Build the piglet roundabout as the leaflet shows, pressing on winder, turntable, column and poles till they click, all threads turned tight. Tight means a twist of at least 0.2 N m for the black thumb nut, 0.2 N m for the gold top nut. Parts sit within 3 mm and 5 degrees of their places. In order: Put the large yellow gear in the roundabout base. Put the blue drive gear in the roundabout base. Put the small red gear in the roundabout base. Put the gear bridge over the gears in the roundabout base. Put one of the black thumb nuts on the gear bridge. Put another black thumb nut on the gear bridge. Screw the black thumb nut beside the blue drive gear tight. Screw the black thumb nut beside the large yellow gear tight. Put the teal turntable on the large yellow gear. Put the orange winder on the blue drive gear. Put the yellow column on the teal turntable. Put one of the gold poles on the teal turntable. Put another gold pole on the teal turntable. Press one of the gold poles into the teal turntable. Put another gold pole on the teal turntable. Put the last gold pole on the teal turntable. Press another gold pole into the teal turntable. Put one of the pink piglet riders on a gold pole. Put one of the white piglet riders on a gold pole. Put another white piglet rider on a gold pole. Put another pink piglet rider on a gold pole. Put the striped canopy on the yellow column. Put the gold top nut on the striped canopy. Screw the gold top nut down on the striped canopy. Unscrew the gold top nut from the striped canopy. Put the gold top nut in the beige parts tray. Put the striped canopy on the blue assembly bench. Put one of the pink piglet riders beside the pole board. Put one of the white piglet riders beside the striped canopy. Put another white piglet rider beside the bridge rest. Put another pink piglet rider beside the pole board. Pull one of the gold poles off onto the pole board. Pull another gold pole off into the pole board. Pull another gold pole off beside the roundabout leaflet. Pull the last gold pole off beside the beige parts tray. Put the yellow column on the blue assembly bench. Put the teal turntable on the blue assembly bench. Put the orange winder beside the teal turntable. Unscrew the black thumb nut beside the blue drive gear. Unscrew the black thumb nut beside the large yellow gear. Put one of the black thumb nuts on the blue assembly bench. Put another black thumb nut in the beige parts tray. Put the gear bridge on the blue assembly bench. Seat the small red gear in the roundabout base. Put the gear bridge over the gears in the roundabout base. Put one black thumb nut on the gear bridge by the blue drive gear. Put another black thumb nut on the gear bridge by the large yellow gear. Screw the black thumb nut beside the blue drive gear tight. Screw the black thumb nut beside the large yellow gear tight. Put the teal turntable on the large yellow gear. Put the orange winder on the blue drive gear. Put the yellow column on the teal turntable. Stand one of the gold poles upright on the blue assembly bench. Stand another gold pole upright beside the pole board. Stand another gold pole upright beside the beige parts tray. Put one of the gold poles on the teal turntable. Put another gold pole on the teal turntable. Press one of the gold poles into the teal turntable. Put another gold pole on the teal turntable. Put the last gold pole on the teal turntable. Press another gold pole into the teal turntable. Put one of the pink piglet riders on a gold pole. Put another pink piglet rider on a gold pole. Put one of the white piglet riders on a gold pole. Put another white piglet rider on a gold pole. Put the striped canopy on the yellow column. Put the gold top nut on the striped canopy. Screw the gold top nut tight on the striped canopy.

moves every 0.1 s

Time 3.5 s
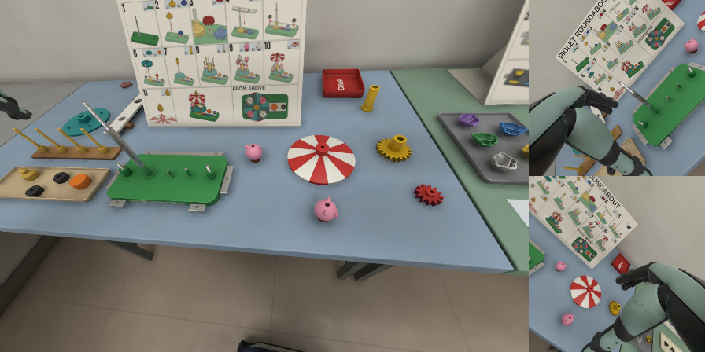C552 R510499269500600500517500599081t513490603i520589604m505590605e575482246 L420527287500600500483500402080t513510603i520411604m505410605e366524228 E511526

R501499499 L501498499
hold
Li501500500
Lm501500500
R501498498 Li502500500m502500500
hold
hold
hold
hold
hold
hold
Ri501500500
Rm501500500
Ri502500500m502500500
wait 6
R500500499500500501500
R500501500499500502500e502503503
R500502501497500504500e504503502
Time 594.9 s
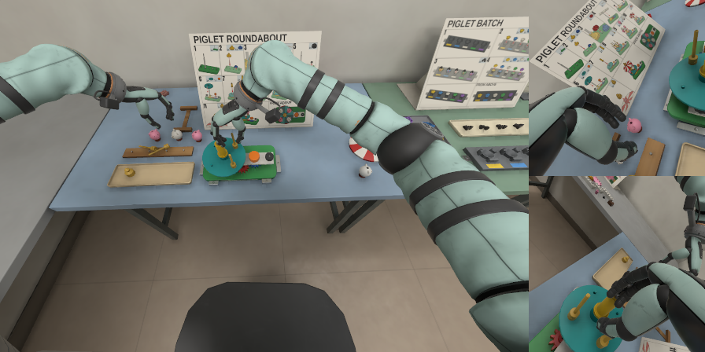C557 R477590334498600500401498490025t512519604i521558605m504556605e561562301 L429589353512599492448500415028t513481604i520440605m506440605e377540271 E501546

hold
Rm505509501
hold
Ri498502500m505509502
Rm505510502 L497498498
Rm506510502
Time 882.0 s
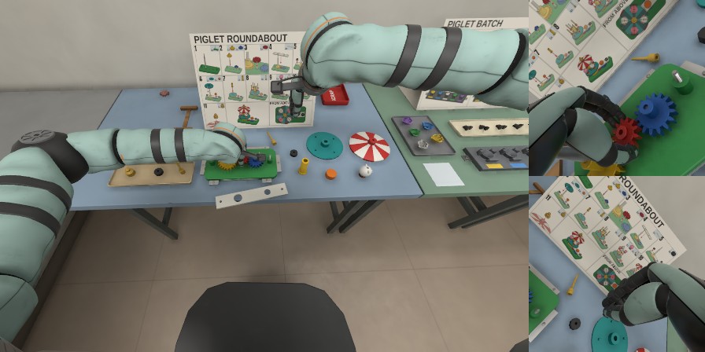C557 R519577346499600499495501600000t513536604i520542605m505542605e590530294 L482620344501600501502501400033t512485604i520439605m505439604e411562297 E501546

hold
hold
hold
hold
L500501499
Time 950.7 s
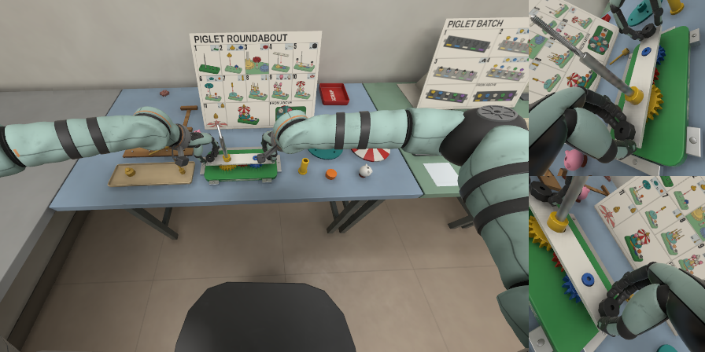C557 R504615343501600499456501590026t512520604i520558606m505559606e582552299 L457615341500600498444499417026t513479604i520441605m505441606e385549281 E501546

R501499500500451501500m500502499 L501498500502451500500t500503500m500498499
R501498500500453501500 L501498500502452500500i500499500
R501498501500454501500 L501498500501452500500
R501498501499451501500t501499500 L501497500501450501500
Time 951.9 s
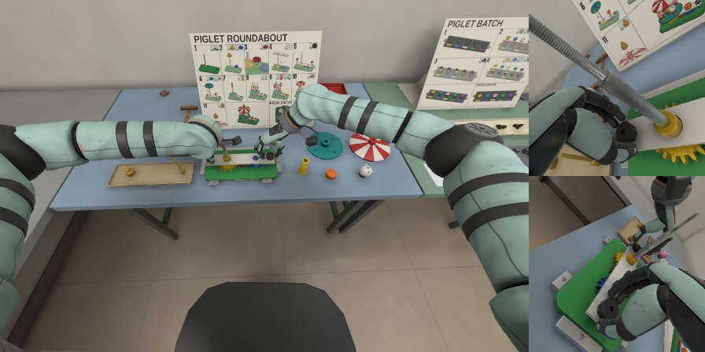C557 R504615343500600499400500498031t512518604i520561605m505561606e581560298 L457615342500600500552500414030t513482604i520439605m505439605e401554293 E501546

R501498499501500499500 L501498499499500500500
Rt500504500i500495500m500495500 Li500505500m500505500
R501499499500501500500i500499499m500499499 L500499499500501500500t500499500i500501500m500499500
R501499499500519499500t500504499i499497499m500497498 L500499499500518500500t501495499i500502499m500501499
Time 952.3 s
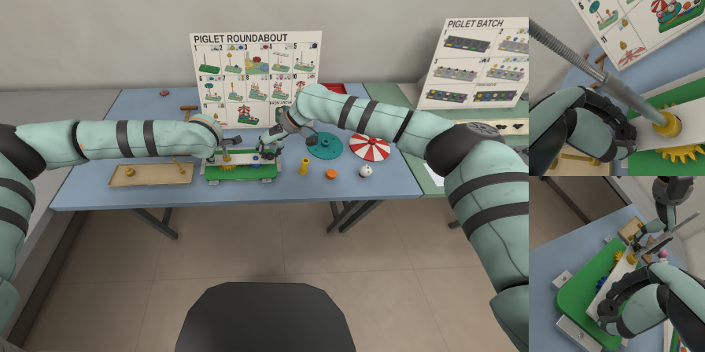C557 R504615344500600500400500499022t513521604i521556606m505556606e581559298 L457615342500600500551500414023t513479605i520443606m505443605e401554294 E501546

R501499499500541499500t501509498i499495499m500494498 L501499499500540500500t501489497i500504498m500504498
R501498499501548500500t501512497i499493499m500492498 L500498498500549499500t501487496i499506498m500505498
R501498498500547500500i499493498 L499498498500548499500t500488497i499507499m500506499e474493479
R500499497500546501500e497497501 L500498499500547499500m500506498
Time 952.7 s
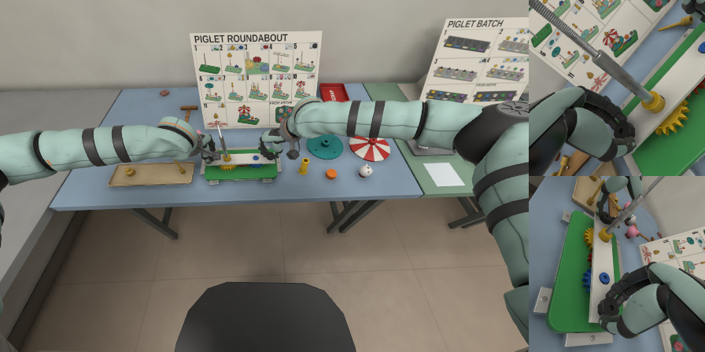C557 R504615344502600499420502560020t512523604i521555605m505556606e585549298 L457615341500600499488499401020t514476604i520443605m505443605e390553285 E501546

R501498498501548501500t502511497 L500498499500549500500
R501498499501549500500 L500498498500549500500
R501498499501548500500t503510497m499493497 L500498499500547499500
R500498499501545500500 L500498500500544499500e503512502
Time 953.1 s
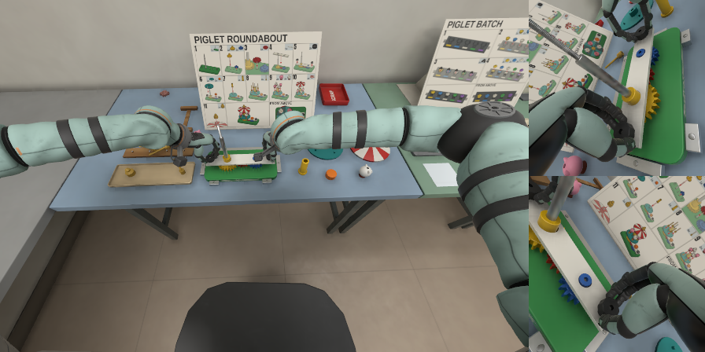C557 R504615344500600499480501598019t512523604i521555605m505555606e579551300 L457616341498600499425498434020t513476604i520444605m505443605e386549282 E501546

R500498499501530499500 L501497500501530498500
R501497499501512499500 L501498499500513498500
R501497498 L501498499500503500500
hold
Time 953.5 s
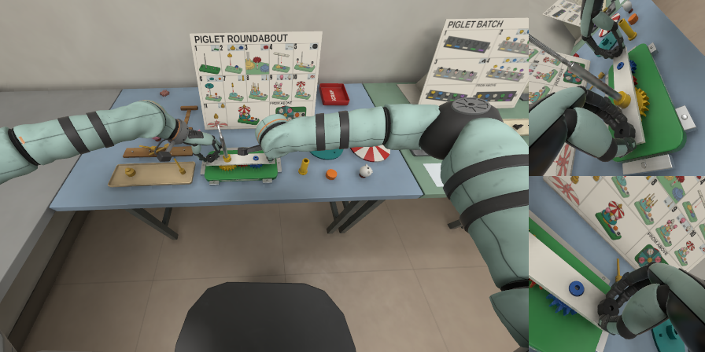C557 R504615344500600500507500600019t512523604i521555605m505555605e573551301 L457616342500600500410500457020t514476604i520444605m505444604e387553282 E501546

Rt502510498i499495499m500495498 Lt499491498i499505499m500504499
R501498499500497500500t501504499i499498499m500498499 L501497499500497500500t500496499i500502499m500502499
R501498499500494500500t500499500i500500499m500501500 L501497499500493500500t500501500i500499500m500499500
R501498498500481500500t500499500i500501500 L500498499500480501500i500499500m500499500
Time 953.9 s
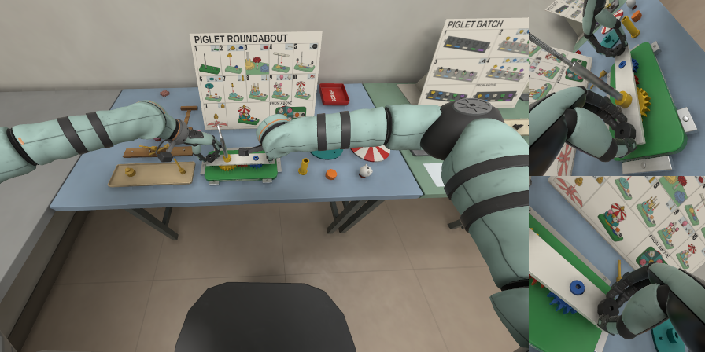C557 R504615344500600500503500600021t513522604i521555605m504556605e574551301 L457615342500600499412500452021t514478604i520444605m505443605e386553282 E501546

R501498498500464500500t500498500i500502500m500502500 L500499498500465501500t500501500i500498500m500498500
R501498498500455500500t500498500i500502500m500502500 L502499498500456500500t500502500i500498500m500498500
R501499499499452501500t499497500i500503500m500503500 L502498498501452500500t500503500i500497500m500497500
R501499499499451501500t500498500 L501498499501451500500
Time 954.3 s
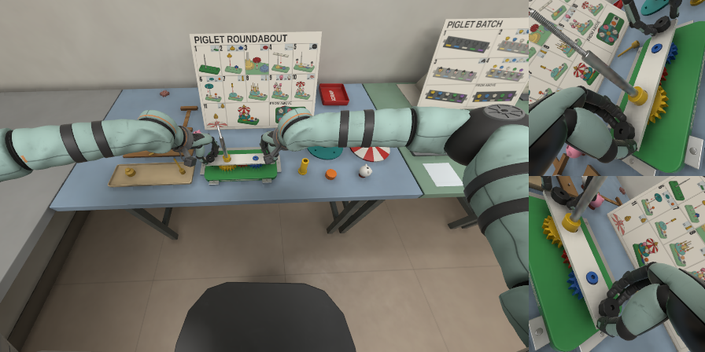C557 R504615343502600499443502582026t513520604i521558605m504559605e584551298 L457616341500600498457498410026t513479604i520441606m505440605e386551282 E501546

R501498500500452501500 L501498500501452500500
R501498501500454501500i500501500m500501500 L501498500501453501500t500502500
R501498501500452501500 L501498499501451501500
R500498499500453502500t500499500i500501500m501501500 L501499499500453501500
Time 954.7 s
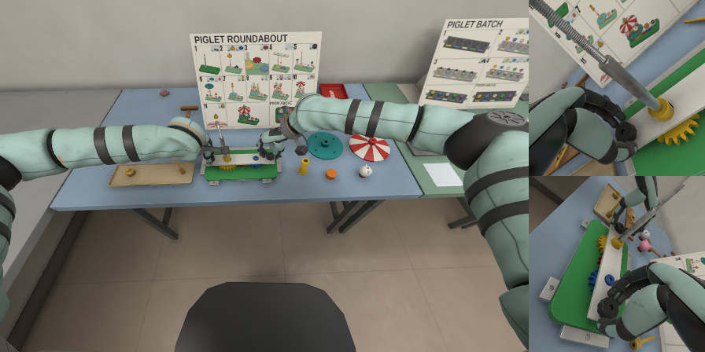C557 R504615344502600500403502524029t513519604i521560605m504560605e584555298 L457615342501600500529499404030t513482604i520439606m505439605e395555290 E501546

R500498498500471502500 L501498499500472502500t499501500
hold
R500498498500499500500 L500498497500499501500
hold
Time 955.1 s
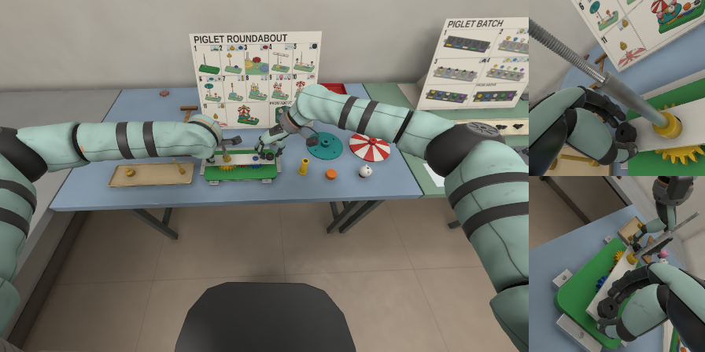C557 R504615344500600500400500498030t513518604i521560605m505561605e581559298 L457615342500600500551500414031t513482604i520439606m505439605e401555293 E501546

hold
R500499499
hold
hold
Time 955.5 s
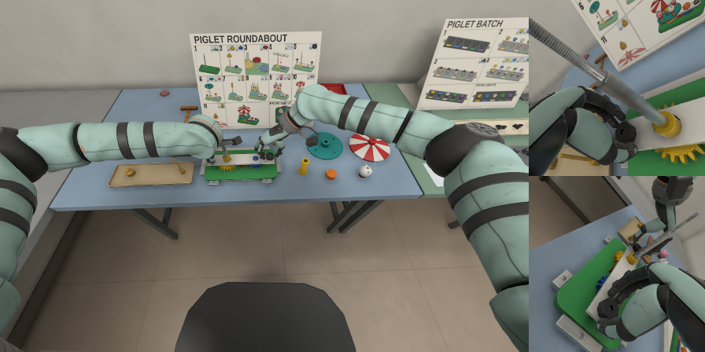C557 R504615344500600500400500498030t513518604i521560605m505561605e581559298 L457615342500600500551500414031t513482604i520439606m505439605e401555293 E501546

L500499498
hold
hold
Rm500499500 Li500502499
Rt500504501i499496501m500495500 L501498500t500495500i500507499m500504500
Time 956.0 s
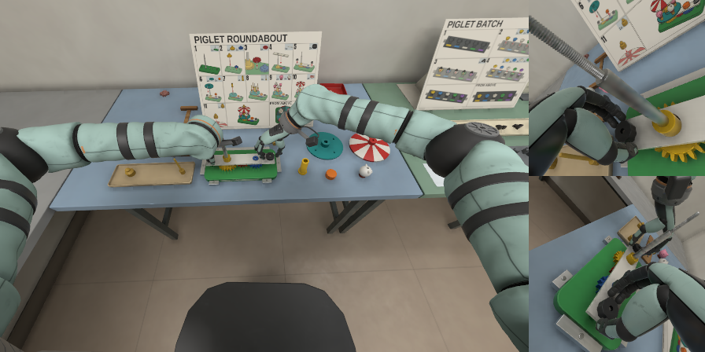C557 R504615344500600500400500498030t513518604i521560605m505561605e581559298 L457616341500600500551500414030t513482604i520440605m505439605e401555293 E501546

Li500506500
Rt500504500i499495500m500495500 Lm500504500
R501499498500504500500i500498499m500499499 L500498499500504500500t500496500i500499500m500504500
R501499499500523499500t500506499i500497499m500497499 L500499499500523500500t500497499i499501499m500501500
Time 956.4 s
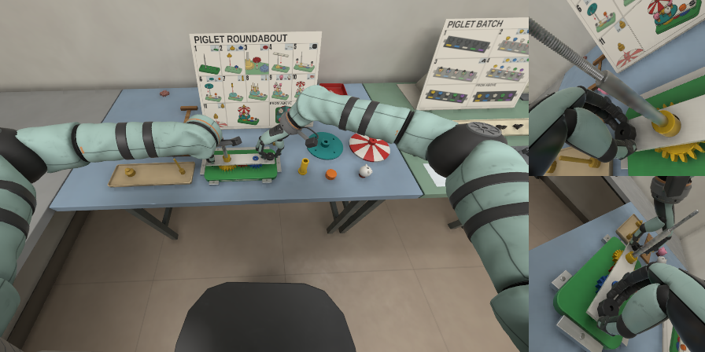C557 R504615343501600500400501506023t512521605i520556605m505557605e581559298 L457615342500600499545499411022t513478605i520444605m505443605e400555293 E501546

R501499499500543499500t501510497i500495498m500496498 L500499498500542500500t501493498i499504499m500502499e472500480
R500498498500548500500t502511497i499494499m500494498 L499498498500548500500t500490498i499506499m500503499
R500498497500546500500t502511497i499494499e500481502 L499498499500547499500t500490497m500505498
R500498498500546500500t502512497i499493499m499493498e496500502 L500498499500547499500t499489497i499507498
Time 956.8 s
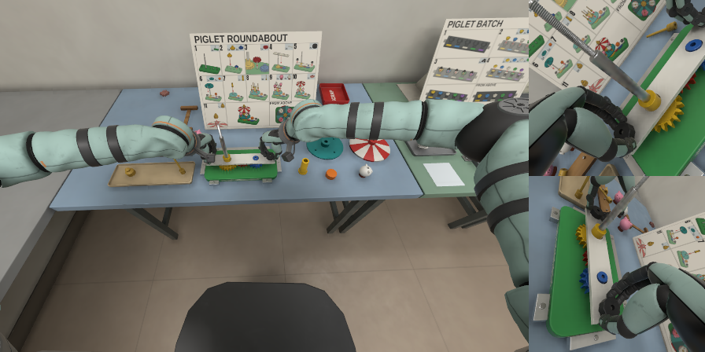C557 R504615343502600499428502569020t512524604i520556605m506557605e585548298 L457615341499600499476499403020t514477604i520444605m505443605e389554284 E501546

R500498499501548501500t502511497 L500498499500549499500
R500498499501549500500 L500498499500549499500t499488497i499508498m500506498
R501498499501549500500 L499498500500548499500
R501498499501544499500t502511497m500493497 L499498500501543499500m500507498e505510504
